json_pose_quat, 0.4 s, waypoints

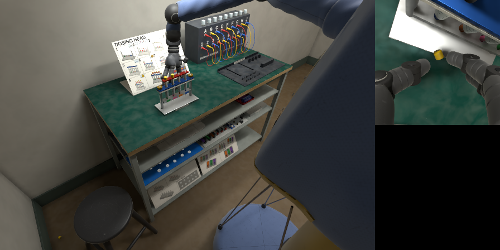R 789 -40 867, -25 23 -94, -21 93 29, 39, tips 0 -22 177, 15 22 178, -15 57 178. Base. Camera 25 554 1474, 54 -49 -68, -67 -74 -1
{"arm": {"position": [0.789, -0.040, 0.867], "rotation": [0.112, 0.125, -0.977, -0.133], "gripper": 0.039, "thumb": [0.000, -0.022, 0.177], "index": [0.015, 0.022, 0.178], "middle": [-0.015, 0.057, 0.178]}, "base": [0.000, 0.000, 0.000]}

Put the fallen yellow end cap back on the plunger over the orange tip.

{"arm": {"position": [0.781, -0.030, 0.834], "rotation": [0.111, 0.119, -0.977, -0.135], "gripper": 0.040}}
